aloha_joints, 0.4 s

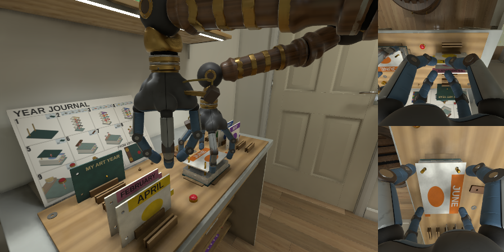R joints -2 14 -35 64 9 -76 80, 553 11 873, 0 1 -100, 70 -71 -1, 155, tips 0 -88 179, 85 2 179, 3 86 179, -84 -2 179. L joints -12 -4 12 100 1 -96 -45, 505 251 988, 0 0 -100, -70 71 0, 33, tips 0 27 179, 27 0 179, 0 -26 179, -27 0 179. Torso joints 742. Base. Camera 249 504 1168, 59 -75 -30, -79 -61 -1
[-0.213, -0.077, 0.217, 1.749, 0.014, -1.673, -0.790, 0.17, 0.000, 0.027, 0.179, 0.027, 0.000, 0.179, 0.000, -0.026, 0.179, -0.027, 0.000, 0.179, -0.043, 0.250, -0.611, 1.123, 0.156, -1.319, 1.397, 0.79, 0.000, -0.088, 0.179, 0.085, 0.002, 0.179, 0.003, 0.086, 0.179, -0.084, -0.002, 0.179, 0.742, 0.000, 0.000, 0.000]

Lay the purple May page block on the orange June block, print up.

[-0.213, -0.077, 0.217, 1.748, 0.013, -1.673, -0.790, 0.17, 0.000, 0.027, 0.178, 0.027, 0.000, 0.179, 0.000, -0.026, 0.179, -0.026, 0.000, 0.179, -0.039, 0.245, -0.609, 1.153, 0.151, -1.348, 1.397, 0.85, 0.000, -0.093, 0.179, 0.093, 0.000, 0.179, 0.000, 0.093, 0.179, -0.094, -0.001, 0.179, 0.742, 0.000, 0.000, 0.000]
